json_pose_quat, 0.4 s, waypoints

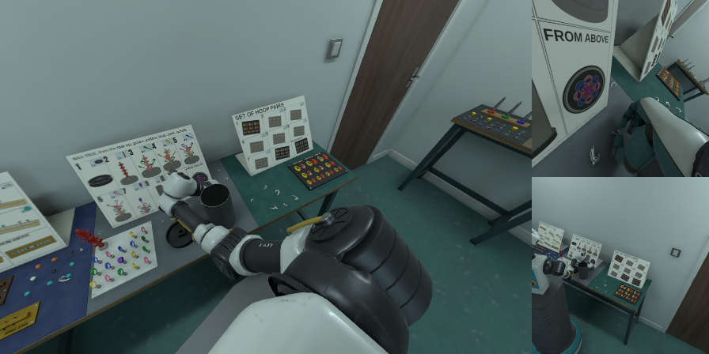R 534 -264 10, 0 0 -100, -3 -100 0, 5, tips 18 33 106, 18 61 108, 6 44 74, -10 40 66, -21 39 59. Base. Head -48 47. Camera 49 -62 664, 45 -51 -74, -75 -66 1
{"arm": {"position": [0.534, -0.264, 0.010], "rotation": [0.001, 1.000, -0.013, -0.001], "gripper": 0.005, "thumb": [0.018, 0.033, 0.106], "index": [0.018, 0.061, 0.108], "middle": [0.006, 0.044, 0.074], "ring": [-0.010, 0.040, 0.066], "little": [-0.021, 0.039, 0.059]}, "base": [0.000, 0.000, 0.000], "head": [-0.846, 0.819]}

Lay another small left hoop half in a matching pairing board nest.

{"arm": {"position": [0.536, -0.265, -0.004], "rotation": [0.002, 1.000, -0.011, 0.000], "thumb": [0.018, 0.032, 0.106]}}
